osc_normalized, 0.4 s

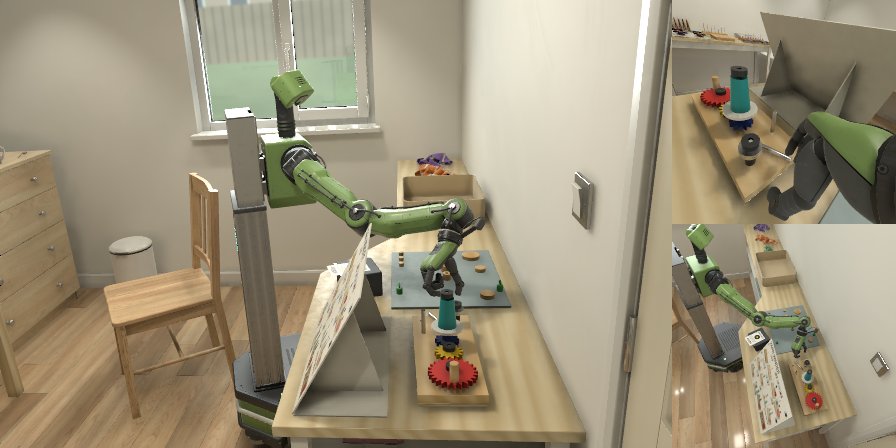R 320 -771 79, 9 -36 -93, -97 -24 0, 31, tips 16 10 118, 17 67 107, 6 44 74, -10 40 66. Base. Camera -192 -1995 737, 18 93 -32, 97 -22 -6

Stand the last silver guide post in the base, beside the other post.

[-0.094, -0.067, -0.065, 0.004, 0.004, -0.051, 0.72, 0.007, 0.074, -0.015, -0.001, -0.025, -0.001, 0.000, 0.000, 0.000, 0.000, 0.000, 0.000, 0.000, 0.000, 0.000]
